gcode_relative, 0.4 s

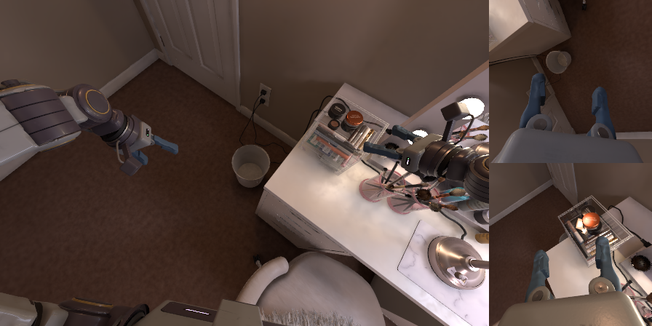R 476 -263 1021, 62 50 -60, 63 -78 1, 72. L 368 249 979, 2 -30 -95, -37 88 -29, 72. Base. Camera 215 10 1413, 36 6 -93, 17 -98 0

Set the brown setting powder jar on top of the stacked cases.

T1 G91 G1 X-7.1 Y0.2 Z2.4 A0.0 B-0.4 C0.2 S72.0
